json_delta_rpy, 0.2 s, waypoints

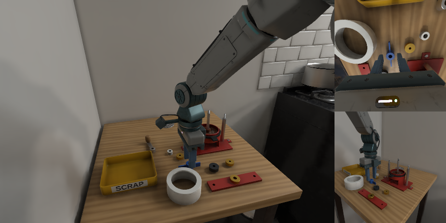R 548 4 35, -1 -1 -100, 100 0 -1, 36. Camera 123 159 407, 90 -18 -41, -22 -98 -4

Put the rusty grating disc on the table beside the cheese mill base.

{"arm": {"position": {"x": 7.3, "y": -7.6, "z": 38.9}, "rotation": {"roll": 2.1, "pitch": -0.4, "yaw": -9.5}}}
